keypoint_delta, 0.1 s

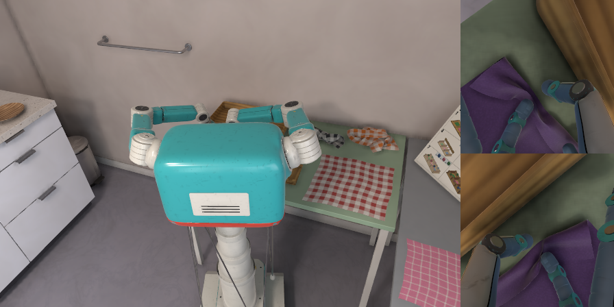R -25 1078 1430, 16 93 34, -28 37 -88, 17, tips 0 -15 123, 90 0 114, 0 15 123, -96 0 108. L -186 1078 1498, 16 93 34, 21 -36 91, 17, tips 0 16 123, 96 0 108, 0 -15 123, -93 0 111. Base. Camera 1095, -6 62 78, 100 9 0

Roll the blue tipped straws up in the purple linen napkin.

R501501502500497504498501496t500499500i504500497m500501500r500500500 L501501503502497504500501496t500500500i500500500m500499501r497500497 B500500500
